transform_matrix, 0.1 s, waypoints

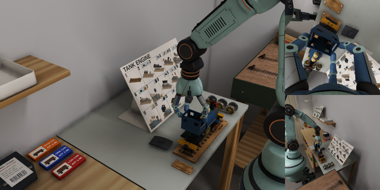R 268 -120 165, 1 -2 -100, 92 -39 2, 64, tips 0 -71 146, 20 14 147, -20 14 147. Base. Camera 191 708 744, 24 -82 -52, -96 -26 -3
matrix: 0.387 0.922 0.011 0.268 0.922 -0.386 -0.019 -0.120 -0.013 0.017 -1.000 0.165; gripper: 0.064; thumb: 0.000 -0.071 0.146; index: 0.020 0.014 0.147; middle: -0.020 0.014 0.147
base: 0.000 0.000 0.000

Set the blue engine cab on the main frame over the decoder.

matrix: 0.387 0.922 0.010 0.268 0.922 -0.387 -0.018 -0.119 -0.013 0.016 -1.000 0.155; gripper: 0.050; thumb: 0.000 -0.058 0.148; index: 0.020 0.007 0.145; middle: -0.019 0.007 0.146
base: 0.000 0.001 0.000
